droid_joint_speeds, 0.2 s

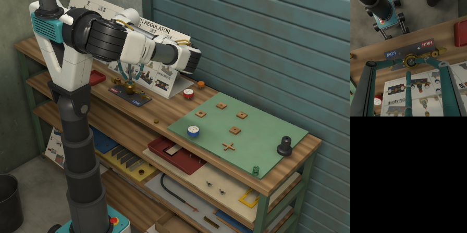R joints 61 10 -86 107 63 -97 53, 426 125 940, -1 1 -100, 75 66 0, 41, tips 0 -27 199, 24 14 199, -23 13 199. Torso joints 498. Base. Camera -761 -1120 1971, 62 52 -59, 64 -77 1

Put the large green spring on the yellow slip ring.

[-0.04, 0.55, 0.08, 0.56, 0.03, -0.05, -0.02, 0.80, 0.000, 0.014, -0.003, -0.020, -0.011, -0.005, 0.019, -0.011, -0.005, -0.001, 0.000, 0.000, 0.00]
